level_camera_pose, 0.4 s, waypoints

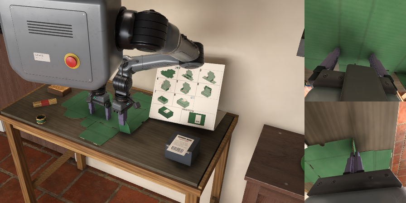R -120 850 1214, -3 100 2, -52 0 -86, 2. L -245 898 1348, 0 100 1, 85 0 -52, 94. Base. Camera 927, 1 52 85, 100 -2 0
R470712553497600502448500414002 L439724587500600501585500448094 B500500500

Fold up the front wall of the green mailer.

R468712555494600505449501414000 L439727586501600501585500448094
